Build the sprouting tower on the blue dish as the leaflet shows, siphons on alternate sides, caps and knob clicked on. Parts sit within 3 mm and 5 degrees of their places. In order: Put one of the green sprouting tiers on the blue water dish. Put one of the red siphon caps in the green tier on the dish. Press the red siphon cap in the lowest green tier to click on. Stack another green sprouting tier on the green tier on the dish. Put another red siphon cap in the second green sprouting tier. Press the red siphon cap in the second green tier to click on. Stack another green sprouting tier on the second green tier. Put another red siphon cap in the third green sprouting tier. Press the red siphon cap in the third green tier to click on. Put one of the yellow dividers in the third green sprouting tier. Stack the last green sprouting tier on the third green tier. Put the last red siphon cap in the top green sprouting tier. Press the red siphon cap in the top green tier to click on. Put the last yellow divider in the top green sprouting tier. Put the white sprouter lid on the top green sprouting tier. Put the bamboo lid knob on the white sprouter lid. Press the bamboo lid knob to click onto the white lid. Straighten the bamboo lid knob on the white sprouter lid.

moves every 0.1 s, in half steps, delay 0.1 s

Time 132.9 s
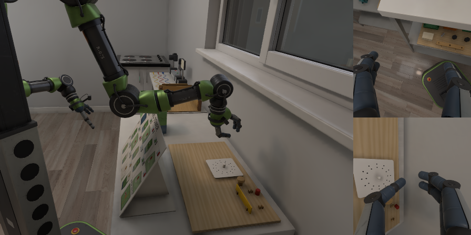C524 R562606469559573535570432522025t500479645i512521646m488520646e456569448 L384637551542584535537519409126t500575645i512426647m488426647e314568473

R524516461532536521500
R523516462530536520500
R522516464529536521500
R522516464528538523500
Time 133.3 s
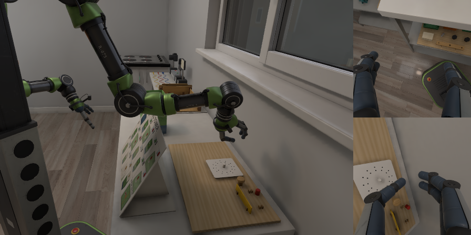C524 R567610463558573536579439495025t500479645i512521646m488520646e462566445 L384637551542584535537519409126t500575645i512426647m488426647e314568473

R521514465528538523500
R519514467528538523500
R518514466525538523500
R518514466523538522500
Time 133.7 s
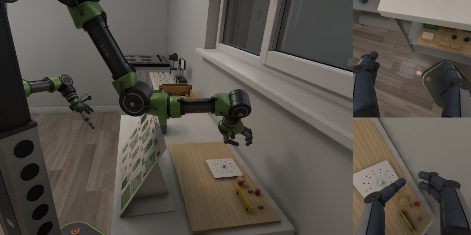C524 R570612458556575535583452470025t500479645i512521646m488520646e467564442 L384637551542584535537519409126t500575645i512426647m488426647e314568473

R516516465523540522500
R517516467523542522500
R515516466521542523500
R515514469519542521500
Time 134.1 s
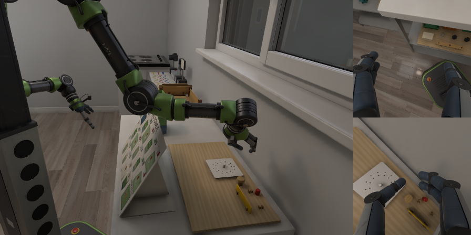C524 R573615453554578533578468447025t500479645i512521646m488520646e472561439 L384637551542584535537519409126t500575645i512426647m488426647e314568473

R514516468517544520500
R514516468519546519500
R511516468517546517500
R511514468515546516500
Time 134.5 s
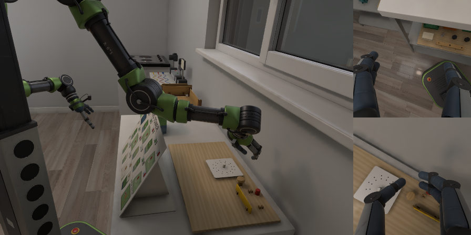C524 R576618447552581528566483427025t500479645i512521646m488520646e475559436 L384637551542584535537519409126t500575645i512426647m488426647e314568473

R509516467515546516500
R508516469514548515500
R508516469512548514500
R507514470510550513500
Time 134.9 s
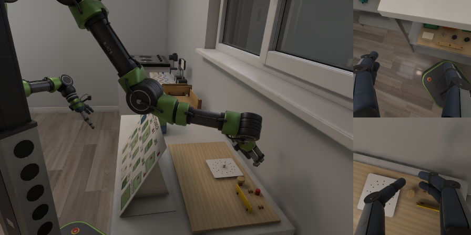C524 R578621442551583521546495411025t500479645i512521646m488520646e475558434 L384637551542584535537519409126t500575645i512426647m488426647e314568473

R506514472509550514500
R503514472509550514500
R502514474506548515500
R500514473505548514500
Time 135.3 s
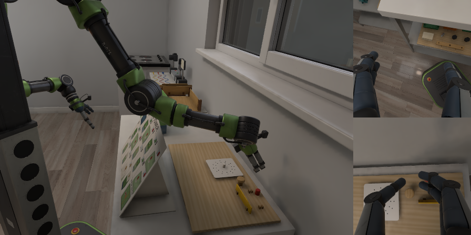C524 R580624437548587512520503402025t500479645i512521646m488520646e474559434 L384637551542584535537519409126t500575645i512426647m488426647e314568473

R501512476504550515500
R497510478502550514500
R495508479501550516500
R495506484499542512500
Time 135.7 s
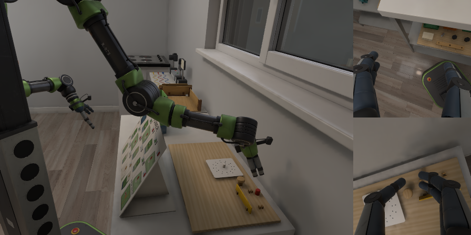C524 R580627433543590501492505400025t500479645i512521646m488520646e472560434 L384637551541584535537519409126t500575645i512426647m488426647e314568473

hold
hold
R497498498500504500500
hold
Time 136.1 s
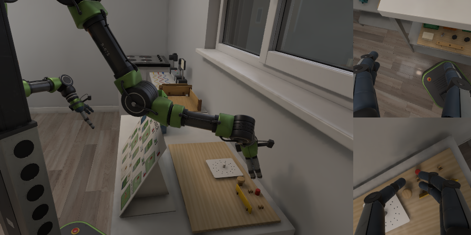C524 R579627432538592495478504403025t500479645i512521646m488520646e471561436 L384637551541584535537519409126t500575645i512426647m488426647e314568473

R497498500
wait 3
R496496502
hold
hold
R497498500
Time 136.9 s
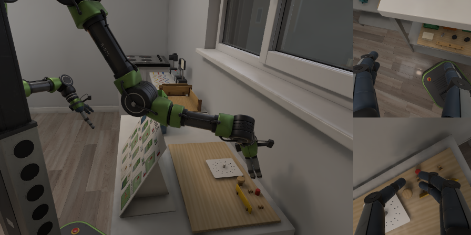C524 R579627432538592495477504403025t500479645i512521646m488520646e471561436 L384637551541584535537519409126t500575645i512426647m488426647e314568473

hold
hold
R495500496499514504500
R492502491498528509500
R490502490496536512500
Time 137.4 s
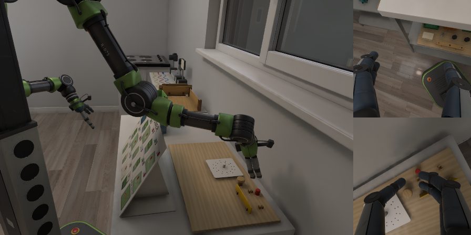C524 R579628432537593494474504403025t500479645i512521646m488520646e471561436 L384637551541584535537519409126t500575645i512426647m488426647e314568473

R492502491496534512500
R492500494497524508500
hold
R496498499
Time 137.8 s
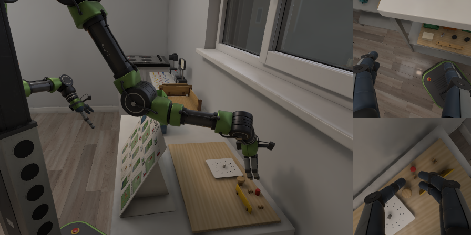C524 R578628430530595486458500409025t500479645i512521646m488520646e470562437 L384637551541584535537519409126t500575645i512426647m488426647e314568473

hold
hold
R505522496
R513548492
R518570489
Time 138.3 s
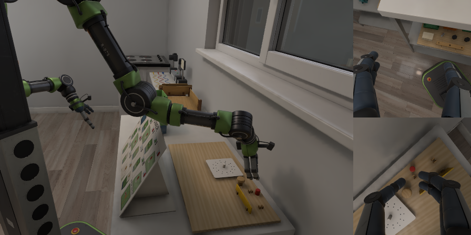C524 R578629430529595486457500410025t500479645i512521646m488520646e470562438 L384637551542584535537519409126t500575645i512426647m488426647e314568473

R522576487t500504500i500496500m500496500
R521570488t500505500i500495500m500495500
R517558490t500505500
R508536493t500505500i500495500m500495500
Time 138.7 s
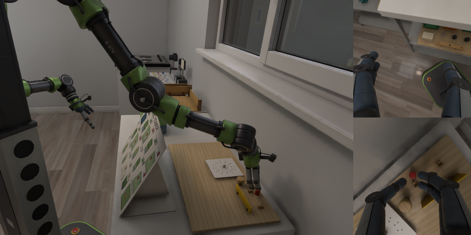C524 R582641428529595486457500410019t500481645i512518646m488518646e479556436 L384637551542584535537519409126t500575645i512426647m488426647e314568473

Rt500505500i500495500m500495500
R497504498t500505500i500495500m500495500
Rt500499500i500499500m500498500
Rt500505498i500497499m500497499
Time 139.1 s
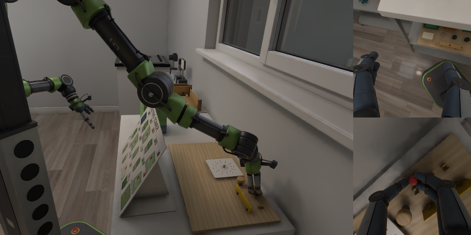C524 R583645428529595486457500410010t500486646i512514647m488513647e484552434 L384637551542584535537519409126t500575645i512426647m488426647e314568473

Rt500510496i500493497m500494497
Rt500514494i500490496m500491496
hold
R497482500503498500500i500490496m500491497
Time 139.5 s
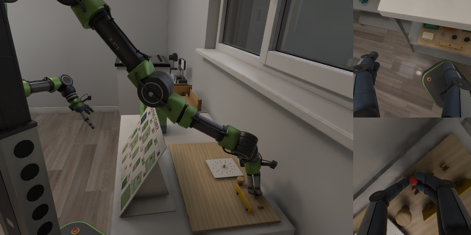C524 R583646428529595486457500410008t500487645i512513646m488512646e484552434 L384637551541584535537519409126t500575645i512426647m488426647e314568473

R497454500506492499500
R492422507510482497500
R486396519515470496500
R471384539518462496500
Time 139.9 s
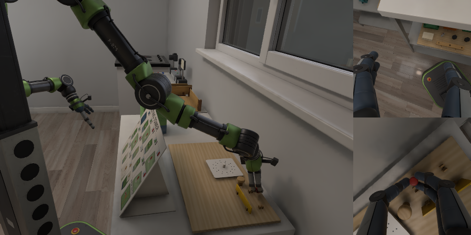C524 R583640428530595489460502408007t500488645i512513646m488512646e481554434 L384637551541584535537519409126t500575645i512426647m488426647e314568473

R462382559519456494500
R452388579516454495500
R444400593515454494500
R435410604512456494500
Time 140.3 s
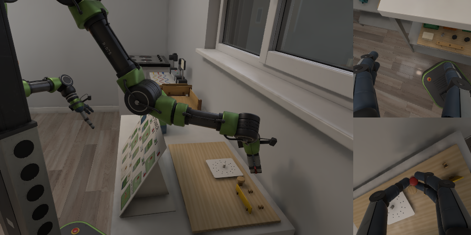C524 R578623436534594505481512403007t500488645i512513646m488512646e473560435 L384637551541584535537519409126t500575645i512426647m488426647e314568473

R429420609512458494500
R424426613509460494500
R422432616508462493500
R419438617505462494500
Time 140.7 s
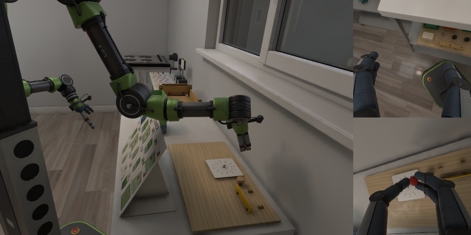C524 R568609453535592518504518402007t500488645i512513646m488512646e465565439 L384637551541584535537519409126t500575645i512426647m488426647e314568473

R418444618504464495500
R415448619502464494500
R413452617501466496500
R410454618501468496500
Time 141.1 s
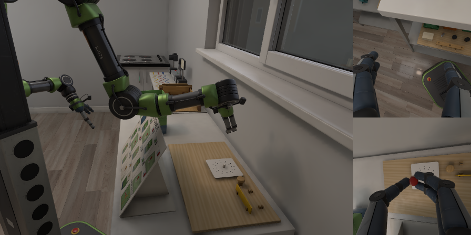C524 R556600472533591526524519405007t500488645i512513646m488512646e457568444 L384637551541584535537519409126t500575645i512426647m488426647e314568473

R409456617499468494500
R406460617499468494500
R406462614498470496500
R404464613498470496500t500510496i500489496m500490496
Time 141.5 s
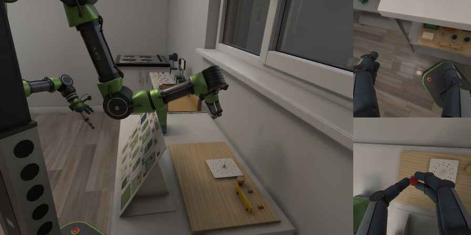C524 R542593491531590531541517410007t500488645i512513646m488512646e449571449 L384637551541584535537519409126t500575645i512426647m488426647e314568473

R402468612495470496500
R400470612495472496500
R400474612494472498500
R398476611494472498500
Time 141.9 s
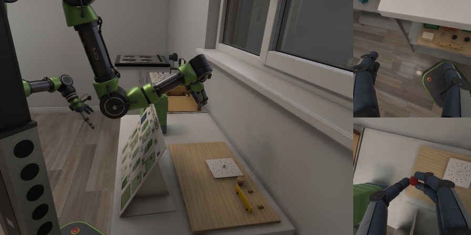C524 R527588509528590533555513418007t500488645i512513646m488512646e444572452 L384637551541584535537519409126t500575645i512426647m488426647e314568473

R396478610492472497500
R395480609492472497500
R393484608491472498500
R392486606491472498500
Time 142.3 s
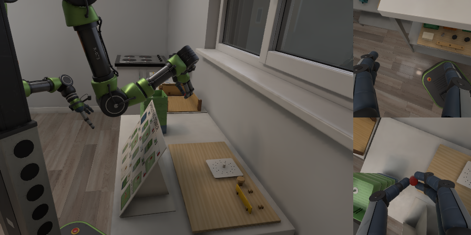C524 R511585527525591533567509426007t500488645i512513646m488512646e441572456 L384637551541584535537519409126t500575645i512426647m488426647e314568473

R390490605490472500500
R388496604490472500500
R386504600489472502500
R386512597487470500500
